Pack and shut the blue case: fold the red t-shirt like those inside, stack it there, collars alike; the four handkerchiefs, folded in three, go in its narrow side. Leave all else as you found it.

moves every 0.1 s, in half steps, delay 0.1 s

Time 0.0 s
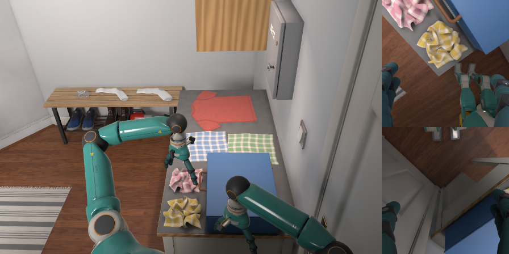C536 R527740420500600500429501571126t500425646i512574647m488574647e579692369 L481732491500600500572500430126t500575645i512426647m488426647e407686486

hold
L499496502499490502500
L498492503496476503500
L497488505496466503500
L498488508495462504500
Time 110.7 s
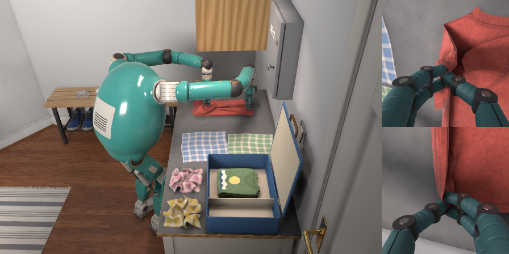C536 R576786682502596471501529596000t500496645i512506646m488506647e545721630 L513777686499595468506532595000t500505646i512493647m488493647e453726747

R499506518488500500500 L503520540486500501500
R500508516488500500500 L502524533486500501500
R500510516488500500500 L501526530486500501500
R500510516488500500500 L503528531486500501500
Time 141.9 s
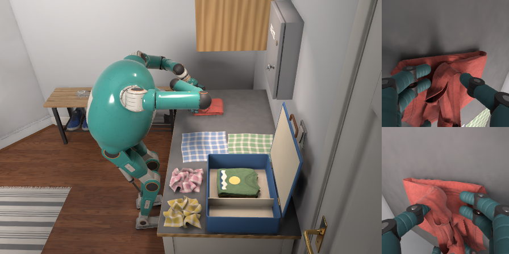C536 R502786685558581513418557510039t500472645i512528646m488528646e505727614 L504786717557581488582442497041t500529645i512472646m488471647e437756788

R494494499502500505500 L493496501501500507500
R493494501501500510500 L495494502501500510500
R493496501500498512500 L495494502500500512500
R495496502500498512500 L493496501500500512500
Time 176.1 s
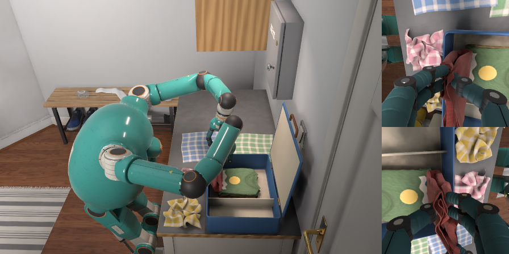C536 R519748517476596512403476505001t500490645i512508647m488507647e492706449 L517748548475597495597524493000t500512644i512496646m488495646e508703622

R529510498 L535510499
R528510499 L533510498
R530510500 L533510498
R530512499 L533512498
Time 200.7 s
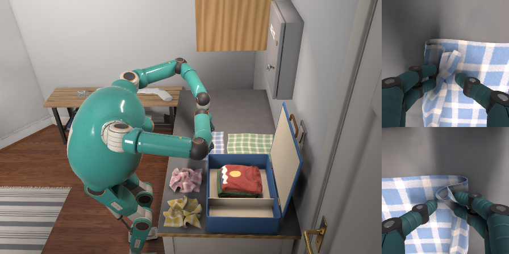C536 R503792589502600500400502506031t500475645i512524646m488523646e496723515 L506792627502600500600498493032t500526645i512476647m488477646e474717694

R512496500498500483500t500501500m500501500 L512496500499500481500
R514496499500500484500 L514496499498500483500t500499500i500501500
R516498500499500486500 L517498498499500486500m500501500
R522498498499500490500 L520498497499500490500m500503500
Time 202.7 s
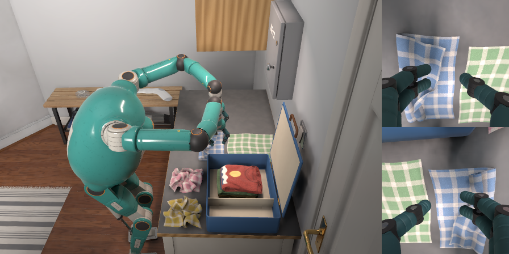C536 R523774587507600500400507506040t500471645i512528646m488528647e497713516 L525775626507600499600493493040t500529645i512472647m488472646e478709688

hold
R504510497500500504500t500508500i500492500m500491500 L504510505501500503500t500492500i500508500m500508500
R509520496501500507500t500503499i500498499m500497499 L510520510501500507500t500498500i500502500m500501500
R512524495500500509500t500514496i500489498m500489497 L512524511501500510500t500491498i500507499m500507499
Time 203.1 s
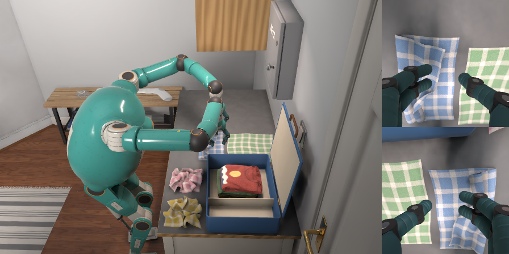C536 R523776587505600500400505506033t500474645i512525647m488524647e497713517 L526776627505600500600495493033t500526645i512475647m488475646e478709688

R512522495501500507500t500505500i500496500m500495500 L511522509501500507500t500495500i500505500m500505500
R510522494501500507500t500502501m500497501 L511522509501500507500t500496500m500504500
R510522494501500507500t500500502i500498501m500498501 L510522510501500507500t500497501i500504500m500504500
R512524495500500509500t500503499i500497499m500497499 L510522510501500507500t500498500i500502500m500502500
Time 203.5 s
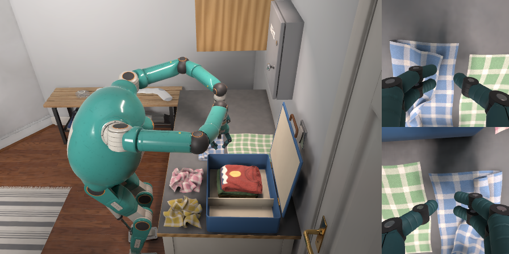C536 R525780586499600500400499506023t500480645i512521646m488519646e497717517 L528781629499600500600501494023t500520645i512480646m488480646e479713686

R512524495500500509500t500517493i500487496m500487495 L510522510500500509500t500490497i500508498m500508498
R509522496502500505500t500503500i500498500m500498500 L510522508501500507500t500498500i500501500m500501500
R506520497502500505500t500511496i500491497m500492497 L507522504502500505500t500492497i500507498m500506498
R506522497t500492504i500504503m500506503 L506522501500500504500t500504502i500498501m500499501
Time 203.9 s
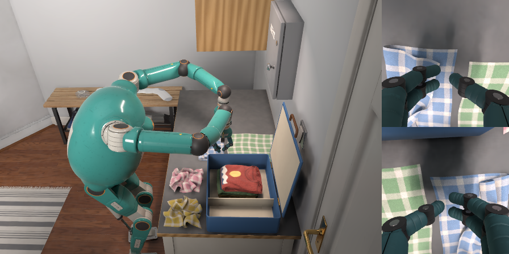C536 R527785585494600501400494506007t500489643i512513645m488512644e497720519 L530786631493600501600507494013t500514644i512485646m488484645e481716683

R506522497500500504500i500504502 L507520504500500504500
R506522497500500504500 L507520504
R505520498500500504500 L506520501501500503500
R503518499 L504518500
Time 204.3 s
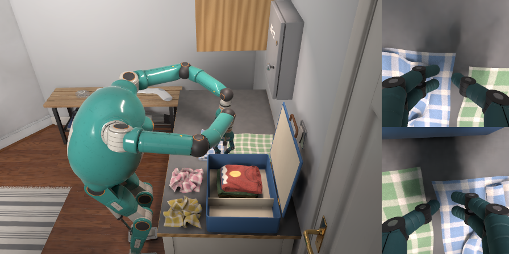C536 R529790584490599501401490506016t500483645i512516646m488516647e497723520 L531790631491600501599510494016t500517645i512484646m488484646e482718681

R503514499 L500514500
R501512498 L500512500
R500510500 L500510500
L500508500
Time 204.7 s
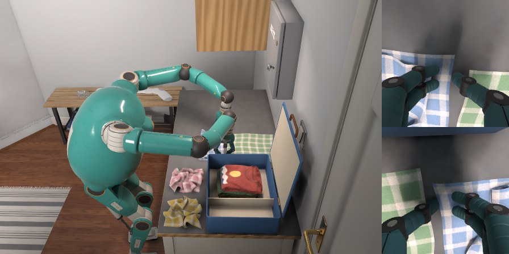C536 R529793584489599501401489506017t500483645i512517647m488517647e497725521 L531793631490599501599510494017t500518646i512484646m488484646e482720680

Rt500499500
L500500500
hold
Rt500498501
L500502500
Lt500501500
L500504500
hold
Rt500498501
hold
Rt500503501i500496500m500496500 Lt500497500i500504500m500503500
R497504501t500504500i500495500m500495500 L497502501t500496500i500505500m500504500
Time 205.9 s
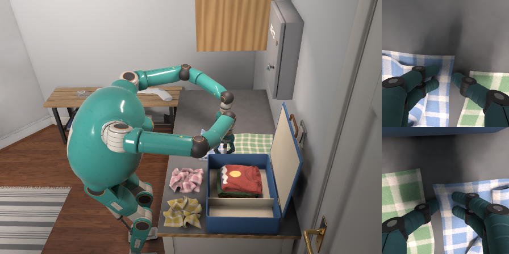C536 R529793584490599501401490506017t500483645i512517647m488517647e497725521 L531794631490600501599510494017t500518645i512484646m488484646e482721680

R495504502t500505500i500495500m500495500 L495502502m500504500
R492504502t500506500i500495500m500494500 L493502501t500496500i500505500m500504500
R490504501t500506500i500495500m500495500 L493502501t500496500i500505500m500504500
R491504500t500506500i500495500m500494500 L493502501t500496500i500505500m500504500
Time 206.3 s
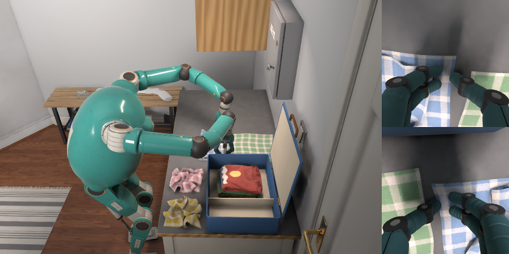C536 R528793584490599501401490506008t500486646i512512647m488512647e497725520 L531794631490600501599510494009t500514645i512488647m488488646e482721681

R494504499t500506500i500495500m500494500 L493502501t500496500i500505500m500504500
R496504500t500506500i500495500m500494500 Lt500496500i500505500m500504500
Rt500506500i500495500m500494500 Lt500495500i500505500m500504500
Rt500507500i500495500 Lt500495500i500505500m500505500
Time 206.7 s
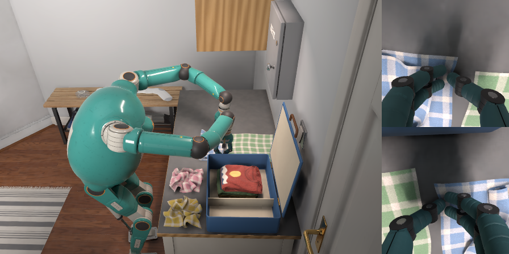C536 R527793584490599501401490506000t500492646i512506647m488505647e497725520 L529794631490600501599510494000t500510645i512494647m488492646e481721681

Rt500508496i500495498m500494497 Lt500495500i500504500m500505500
Rt500522488i500484492m500483491 Lt500495500m500505500
Rt500532478i500475486m500474485 Lt500494500
Rt500533476i500474484m500472483 Lt500494497i500506497m500504498
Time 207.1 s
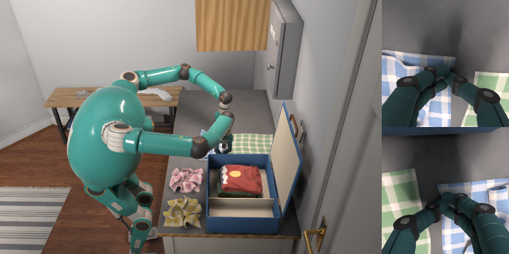C536 R527793584490599501401490506000t500496646i512503647m488502647e497726520 L530794632490600501599510494000t500507646i512497648m488497647e481721681

R500500500m500474484 Lt500485492i500512494m500511494
Rt500525481m500479486 Lt500478487i500518490m500517491
Rt500518485i500485490m500485490 Lt500478487i500518490m500517491
Rt500518486i500486491 Li500517491
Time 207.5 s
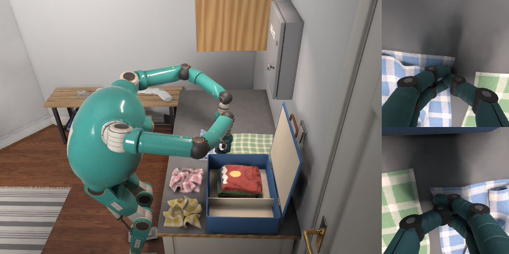C536 R527794584489599501401489506000t500509639i512492641m488490641e497726520 L529794632490599501599510494000t500503645i512499647m488499646e481721682

Rt500485507i500512506m500514506
hold
Rt500485507
Ri500508503
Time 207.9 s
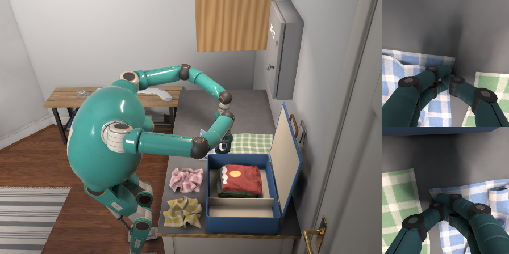C536 R527794584489599501401489506000t500509639i512496644m488494643e497726520 L529794632490599501599510494000t500502645i512500646m488499646e481721681

Rt500486506i500508503
Ri500509503
Rt500486506
Rm500510504
Rt500486506
Rt500485506i500510504m500511504
hold
hold
Rm500512505
Rt500485506i500511505
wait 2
Rt500485506i500512505
Rm500513506
hold
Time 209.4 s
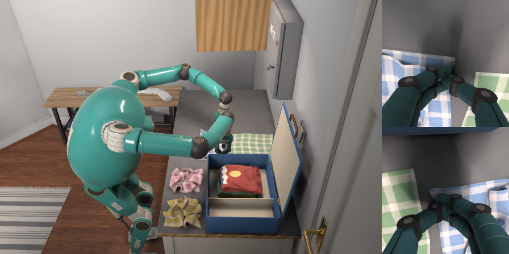C536 R527794584489599501401489506000t500506637i512495643m488493643e497726520 L529794632490599501599510494000t500502645i512500646m488499646e481721681

Rt500485506
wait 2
Rt500485506i500513506
Rt500485505
hold
Rt500485505
hold
Ri500514506
R500496500t500486505m500515507 L500496500
R497488501m500514507 L497490501
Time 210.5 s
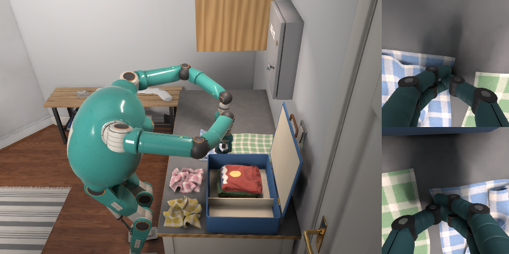C536 R527794584489599501401489506000t500504636i512492642m488492642e497726520 L529794632490599501599510494000t500502645i512500646m488499646e481721681

R496484500 L497484501
R496484500t500487504i500514506e500484496 L496484500
R497488501 L496488500
Rt500488504 Lt500503501i500496501m500497501
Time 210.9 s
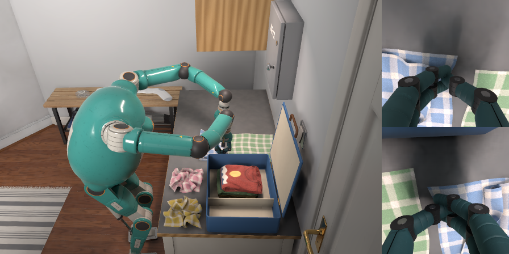C536 R526791584490599501401490506000t500503636i512492642m488491642e497724519 L529792632490599501599510494000t500502645i512500646m488499646e481719682

Rt500488505i500515507
Rt500490504i500514506m500514506 Li500497500
Lm500499500
Rt500463510i500515506m500515506 Lt500499499i500500499m500500499
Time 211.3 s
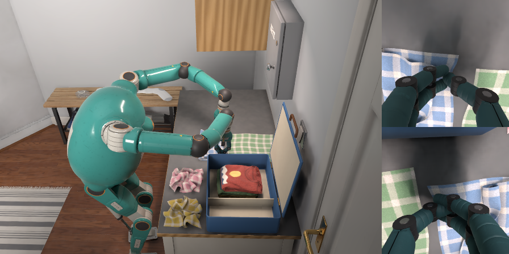C536 R526790585489599501401489506000t500502636i512492642m488491642e497723519 L529791632490599501599510494000t500505645i512497647m488497647e481719683

Rt500427506i500514506m500514506 Lt500499500
Lt500499500
Rt500445501i500510505m500512505 Lt500498500i500501500m500501500
Rt500500499i500492495m500493495
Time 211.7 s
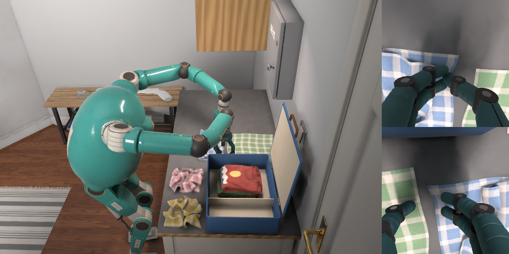C536 R526790585489599501401489506046t500439645i512503647m488502647e497723519 L529791632490599501599510494000t500504645i512496646m488496646e481719682

Rt500529501i500480488m500481488 Lt500500499
Rt500537500i500478486m500479486 Lt500501500i500501500m500501500
Rt500495498i500510505m500511505
Rt500491499m500518510 Lt500499500
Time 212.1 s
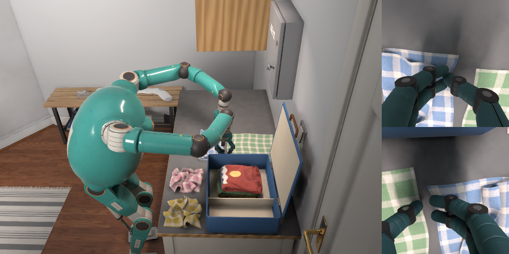C536 R526790585489599501401489506005t500463645i512485636m488485636e497723519 L529791632490599501599510494000t500505645i512497647m488496647e481719682

Rt500498499
Rt500505499m500507503 Lt500499500
Rt500505500
Rt500505500 Lt500500499i500500499
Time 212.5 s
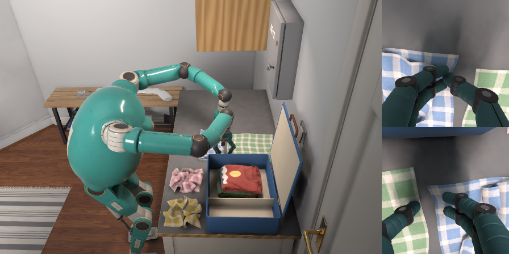C536 R526790585489599501401489506031t500456644i512504647m488504647e497723519 L529791632490599501599510494000t500505646i512497647m488496647e481719682

Lt500501500
Rt500505501 Lt500500499
Rt500505501i500499499m500500499 Lt500498499i500501499m500501499
Rt500505500 Li500501500
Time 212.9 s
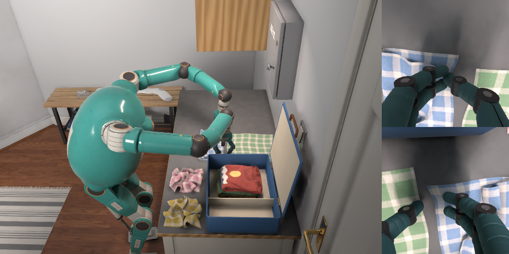C536 R526790585489599501401489506027t500461645i512505647m488504647e497723519 L529791632490599501599510494000t500505645i512496646m488496647e481719682

Rt500505500 Lm500502499
Rt500505500 Li500502500
Rt500504500
Rt500504500 Lm500501500
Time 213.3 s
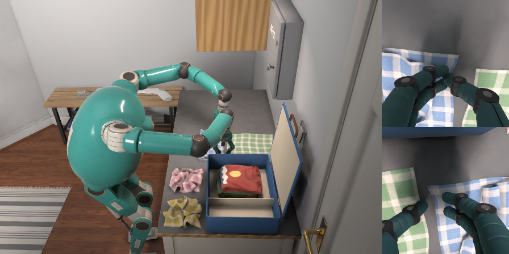C536 R526790585489599501401489506020t500467645i512504646m488504646e497723519 L529791632490599501599510494000t500505645i512497646m488497646e481719682

Rt500505500 Li500501500
hold
Rt500504500 Lt500499500
Rt500504500
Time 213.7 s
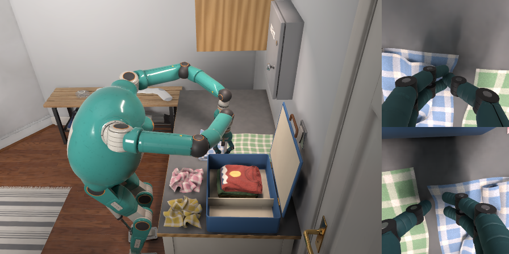C536 R526790585489599501401489506015t500472645i512504646m488504646e497723519 L529791632490599501599510494000t500505645i512497647m488496647e481719682

Rt500504500
Rt500504500 Lt500499500i500500499m500500499
Rt500504500
Rt500504500
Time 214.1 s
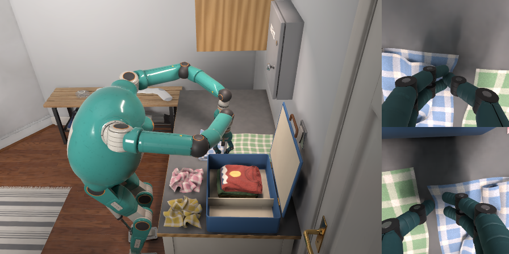C536 R526790585489599501401489506010t500476645i512504646m488504646e497723519 L529791632490599501599510494000t500505645i512497647m488496646e481719682

Rt500504500 Li500501500m500501500
Rt500504500 Lt500499499m500502500
Rt500505500i500506500m500505500
R498498499500500491500t500496500i500519500m500518500 L499498497499500493500t500502500i500498500m500498500
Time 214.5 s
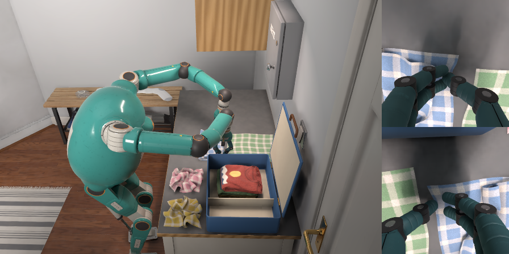C536 R526790585489599501401489506006t500481645i512504646m488504646e497723519 L529791632490599501599510494000t500504645i512496647m488496647e481719682

R496496500499500481500t500491500i500522500m500521500 L498494495499500481500t500512501i500488501m500488501
R493496501499500477500 L495494493499500477500t500520501i500481500m500481500
R490500501498500478500 L493498492498500478500t500520500i500480500m500480500
R488502500499500481500 L494502494499500481500
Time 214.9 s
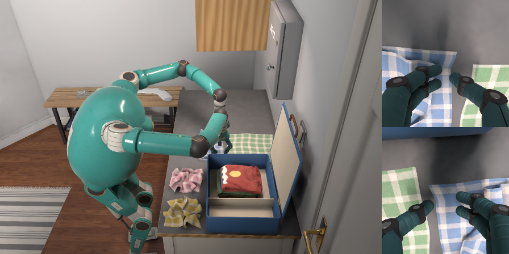C536 R525790585503600500400503506033t500474645i512524646m488524646e497721516 L528790630503600500600497494017t500518646i512484647m488484647e479717686

R487504502499502481500 L493504496499500481500m500493500
R486504504500500488500 L495506497498500487500
R487506502500500496500 L497508498
R490508501 L497508501
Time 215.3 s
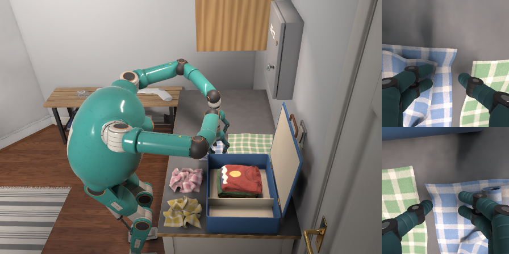C536 R523790585513599500401513506036t500473645i512526646m488526646e497721515 L527791629514599499599486494036t500527645i512474647m488474647e477717690

R491508500 L497508501
R493504501 L497506501
R497502501
hold
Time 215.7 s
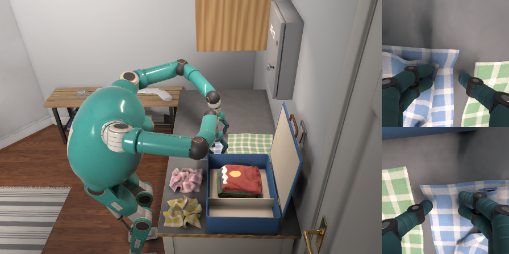C536 R521791585514599500401514506036t500473645i512526646m488526646e496721514 L527792630514599499599486494036t500527645i512474647m488474647e476718690

hold
R484500500 L483500502
R467500502 L464500503
R460500503 L455500503e488488518
R462500502 L455500503
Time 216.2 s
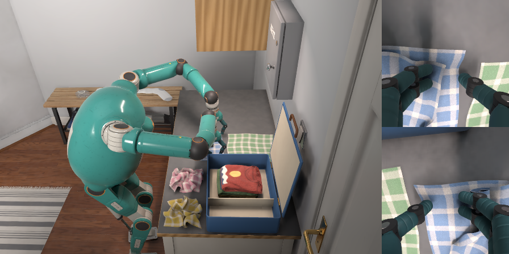C536 R518792586514599500401514506036t500473645i512526646m488526646e496722514 L523792630513599499599486494036t500527645i512474647m488474647e475718692

R465500501 L458500502
R462500502 L457502503
R462500502e501494503 L457500503
R462500502 L457500503
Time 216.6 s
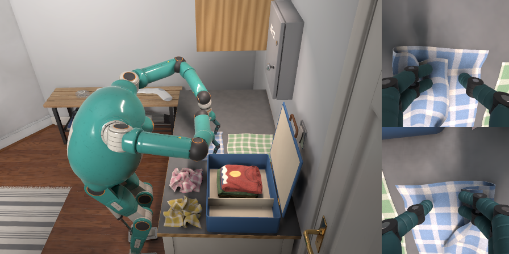C536 R510792586514599500401514507036t500473645i512526646m488526646e496722513 L514792630514599499599486494036t500527645i512474647m488474647e472716696

R462500502 L457500503
R464498503 L460498503
R476482503 L473480503
R488466500 L486466504
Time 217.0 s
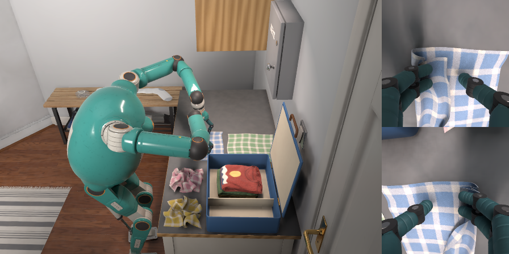C536 R502791587514599500401514507036t500473645i512526646m488526646e496721513 L505792631514599499599486494036t500527645i512474647m488474647e470715700

R497472498 L496472503
R500490500
hold
hold
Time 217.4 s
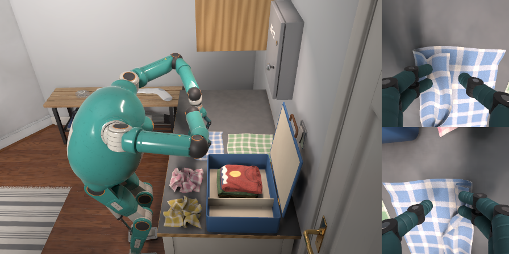C536 R500787587514599500401514507036t500473645i512526646m488526646e496719513 L503787632514599499599486494036t500527645i512474647m488474647e468713701

L500500500501500498500
hold
R503500499 L508504502
R505500498499500502500 L520510504
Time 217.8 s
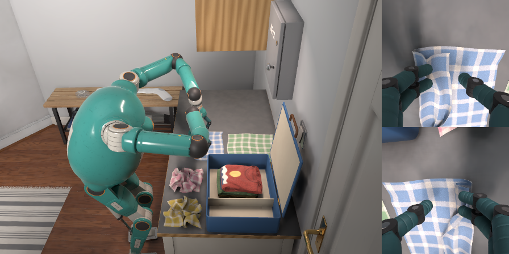C536 R500787587514599500401514507036t500473645i512526646m488526646e496719513 L503787632514599499599486494036t500527645i512474647m488474647e468713701

R507500499 L528514507
R508500498501500503500 L531516506
R510500499501500503500 L522516505
R512500500500500504500 L508516502500500500500
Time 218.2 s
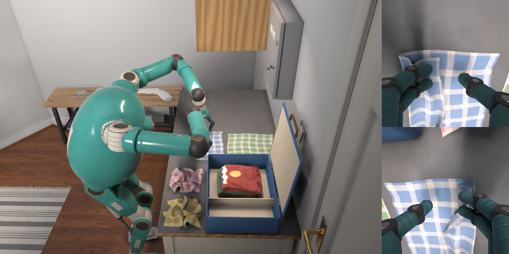C536 R502787586512599500401512506036t500473645i512526646m488526646e496719513 L508790633514599499599486494036t500527645i512474647m488474647e469715700

R512500500500498504500 L495512502
R512500500500498504500 L481506501
R511500497500498504500 L474502502e493492508
R511500497500498504500 L471500502
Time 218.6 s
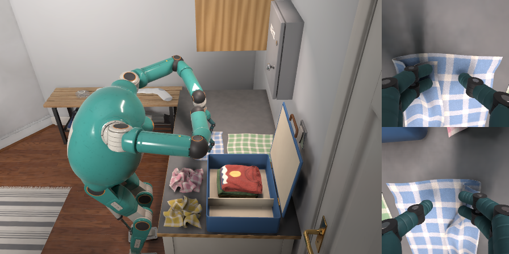C536 R504787586509600500401509506036t500473645i512526646m488526646e496719513 L507792633514599499599486494036t500527645i512474647m488474647e469716700

R514502499502498505500 L480492503500498504500
R519502499501496507500 L496476503500498512500
R519506499500496509500 L522476501501496519500
R522514498500496512500 L548492499501494523500
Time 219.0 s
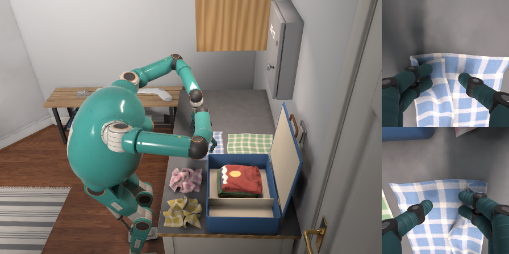C536 R507787586505600500400505504036t500473645i512526646m488526646e496720512 L504790634510599499599490495036t500527645i512474647m488474647e468714701

R517522498501498510500 L547510498501494519500
R509524500 L525520500
R502522501 L504524500
R500518500 L499522502
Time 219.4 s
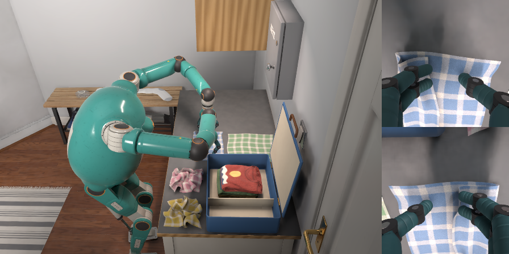C536 R510791586498600500400498502036t500473645i512526646m488526646e496722513 L511791634498600500600502498036t500527645i512474647m488474647e473715696

R500512500500500500500 L500514500
R500506500
hold
hold
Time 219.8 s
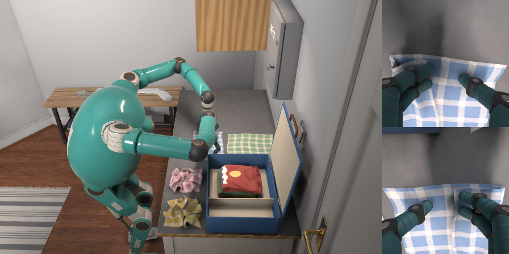C536 R510794586498600500400498502036t500473645i512526646m488526646e496724513 L511794634498600500600502498036t500527645i512474647m488474647e473717696

L497488501499500490500
Ri500500501 L491478500498500483500
L476480498501500487500
Ri500499501 L465492497
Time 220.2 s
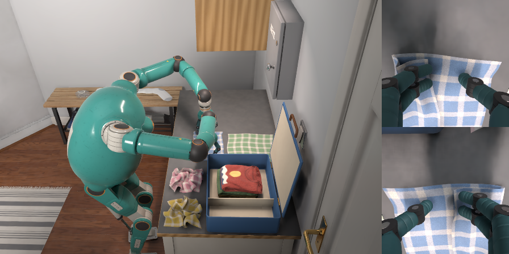C536 R510793586498600500400498502036t500473645i512526646m488526646e496724513 L510791634506600500600494498036t500527645i512474647m488474647e471716698

L473508499
L488518498
L503514499
L513506501
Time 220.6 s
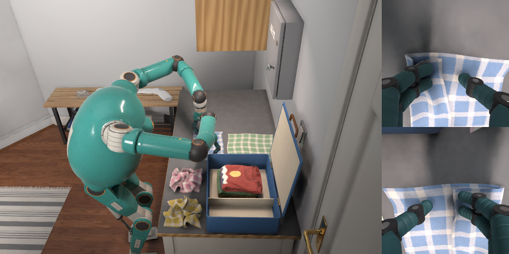C536 R510793586498600500400498502035t500473645i512526647m488526646e496724513 L505793633507600500600493498036t500527645i512474647m488474647e470716699

L518500501
L518500501e506494494
L518500501
L517500503
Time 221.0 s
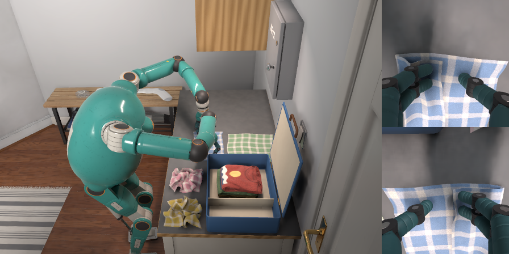C536 R510793586498600500400498502035t500473645i512526647m488526646e496724513 L509793633507600500600493498036t500527645i512474647m488474647e471716698

Ri500501500
hold
hold
hold
R500502500499500502500 L504502500501498507500
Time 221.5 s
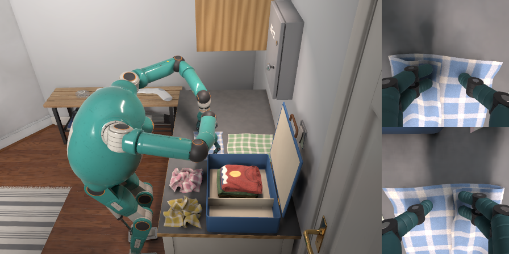C536 R510793586498600500400498502036t500473645i512526647m488526646e496724513 L510793634507600500600493498036t500527645i512474647m488474647e471716698

R500502500501500503500 L507504499500498516500
R502502501501498503500 L505506498500500516500
R500502500501500503500 L503506499500502512500
R500502500 L500504500
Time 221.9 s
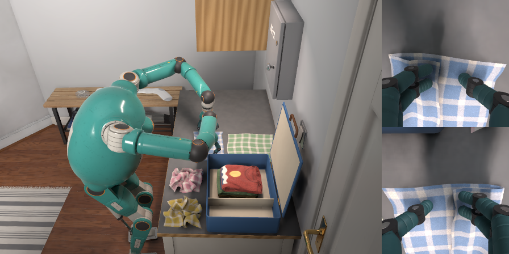C536 R510793586496600500400496501035t500474645i512526647m488526646e496724514 L511794634498600501600502498036t500527645i512474647m488474647e473717695

Rt500499501 L498502499499500502500
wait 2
L500502500
Rt500504500i500495500m500497500 Lt500496500i500505500m500504500
Rt500505500m500496500 Lm500505500
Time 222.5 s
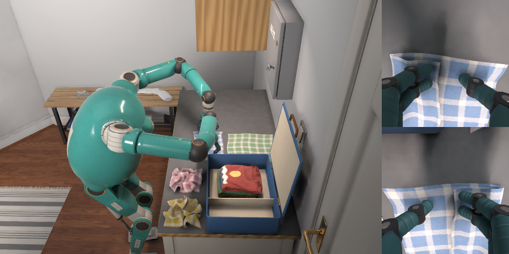C536 R510793586496600501400496502035t500474645i512526647m488526646e496724514 L511794634496600500600504498037t500528645i512474647m488474647e474717695

Ri500495500 Lt500495500i500505500m500505500
Rt500506500i500495500m500496501 Lt500495500i500506500m500505500
Rt500506500i500495500m500496501 Lt500495500i500506500m500505500
Rt500506500i500495500m500495500 Lt500495500i500506500m500505500
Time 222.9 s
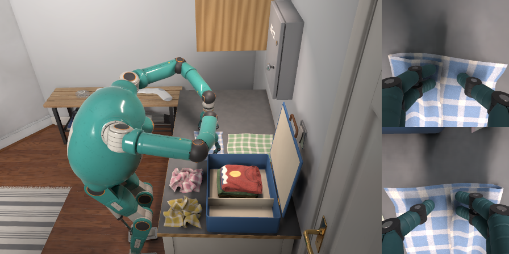C536 R511793586496600501400496502028t500476646i512521647m488522646e496724514 L511794633496600500600504498028t500524646i512479647m488479647e474717695

Rt500507500i500494500m500494500 Lt500495500i500506500m500505500
Ri500494500m500494500 Lt500494500i500506500m500505500
Rt500507499i500494500m500494500 Lt500494500i500506500m500505500
Rt500508499i500494500m500494500 Lt500494500i500506500m500505500
